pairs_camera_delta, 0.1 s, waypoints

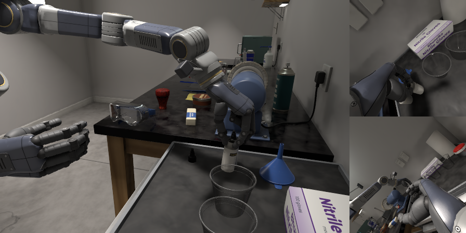R -206 18 458, 50 -38 78, 86 11 -50, 62, tips 15 9 125, 21 85 125, 4 85 125, -12 86 122, -28 88 109. L 129 56 546, 0 94 35, -91 -14 38, 8, tips 14 -35 124, 23 -58 125, 6 -58 126, -10 -43 56, -22 -42 51. Camera 342, 0 -94 -35

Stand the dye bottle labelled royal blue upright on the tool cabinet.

R: position x=+0 y=+0 z=+1 rotation rx=+0.2 ry=+0.1 rz=+0.3 grip=-1 thumb thumb_x=+0 thumb_y=+0 thumb_z=+0 index index_x=+0 index_y=+0 index_z=+0 middle middle_x=+0 middle_y=+0 middle_z=+0 ring ring_x=+0 ring_y=+0 ring_z=+0 little little_x=+0 little_y=+0 little_z=+0 | L: position x=+0 y=+7 z=+3 rotation rx=+0.0 ry=+0.0 rz=-0.2 grip=-8 thumb thumb_x=+3 thumb_y=-15 thumb_z=-5 index index_x=-1 index_y=+6 index_z=-3 middle middle_x=+0 middle_y=+9 middle_z=-4 ring ring_x=+0 ring_y=+0 ring_z=+0 little little_x=+0 little_y=+0 little_z=+0
